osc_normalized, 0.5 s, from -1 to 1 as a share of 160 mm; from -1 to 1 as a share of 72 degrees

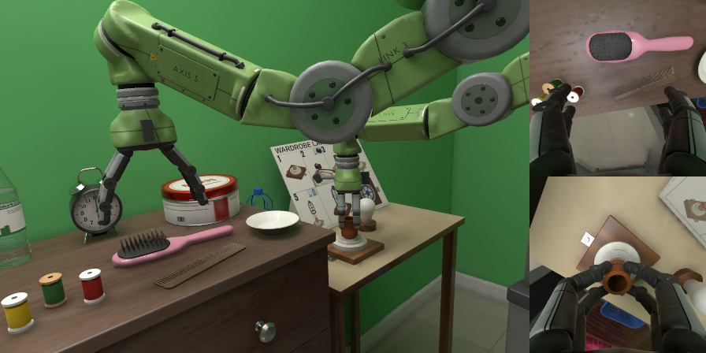R 452 -73 81, 0 -1 -100, 78 -63 0, 14, tips 19 -14 146, 18 16 146, -18 16 146, -18 -17 146. L 308 434 267, 0 0 -100, 0 -100 0, 126, tips 18 74 147, 18 -74 147, -18 -74 147, -18 74 147. Base. Camera -262 511 419, 88 -43 -22, -45 -89 -7

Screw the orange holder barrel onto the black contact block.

[0.003, -0.004, 0.000, 0.002, -0.001, -0.762, 1.00, 0.006, 0.008, -0.007, 0.000, 0.000, 0.000, 0.000, 0.000, 0.000, 0.000, -0.006, 0.006, 0.000, 0.000, 0.000, 0.000, 0.000, 0.000, -1.00, 0.000, 0.000, 0.000, 0.000, 0.000, 0.000, 0.000, 0.000, 0.000, 0.000, 0.000, 0.000, 0.000, 0.000, 0.000]
